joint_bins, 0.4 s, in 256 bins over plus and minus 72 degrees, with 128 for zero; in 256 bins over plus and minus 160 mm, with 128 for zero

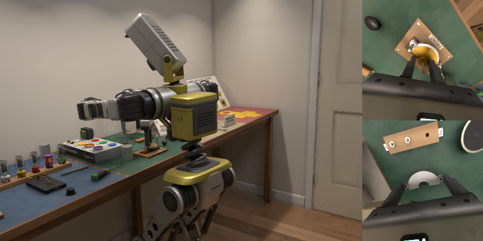R joints 84 17 -85 50 -96 89 -156, 591 -153 55, 0 0 -100, -15 99 0, 100. L joints 83 7 -90 110 83 -92 141, 299 -47 57, -1 1 -100, -62 79 1, 34. Torso joints 344. Base. Camera -937 914 501, 70 -68 -21, -70 -71 -4

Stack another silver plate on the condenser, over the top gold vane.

128 128 128 128 128 128 128 213 130 128 130 128 131 127 128 79 128 128 128 128
